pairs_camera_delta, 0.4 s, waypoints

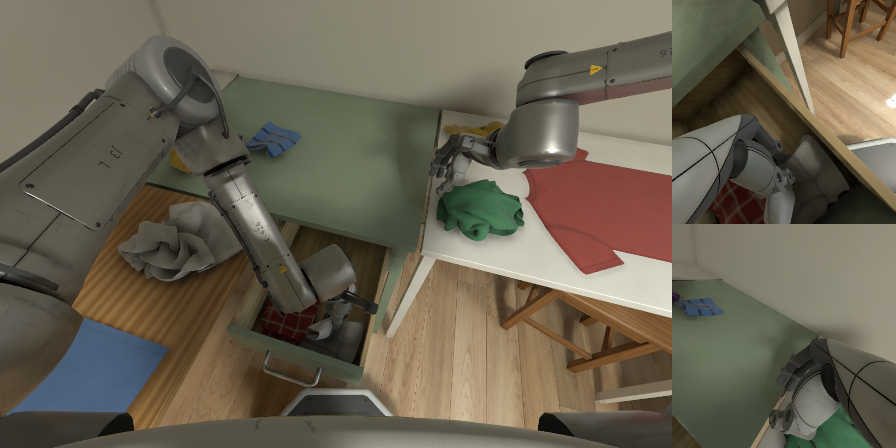R 220 -94 617, -26 56 79, 8 -80 59, 34, tips 14 25 134, 25 76 135, 7 76 135, -11 76 131. L 2 230 669, -19 89 42, -34 34 -87, 0, tips 17 -43 134, 26 -55 136, 5 -52 136, -11 -51 131. Base. Head 0 53. Camera 1379, 0 -59 -80

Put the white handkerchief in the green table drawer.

R: position x=+0 y=+0 z=+0 grip=+1 thumb thumb_x=+0 thumb_y=+0 thumb_z=+0 index index_x=+0 index_y=+1 index_z=+0 middle middle_x=+0 middle_y=+0 middle_z=+1 ring ring_x=+0 ring_y=-1 ring_z=+0 | L: position x=+11 y=-11 z=+46 rotation rx=+0.2 ry=+0.1 rz=+0.2 grip=+1 thumb thumb_x=+5 thumb_y=-39 thumb_z=-21 index index_x=-8 index_y=+24 index_z=-12 middle middle_x=+0 middle_y=+12 middle_z=-8 ring ring_x=+0 ring_y=+0 ring_z=+0 | base forward=+0 left=+0 turn_left=+0.0 | head pan=+0.1 tilt=+0.1
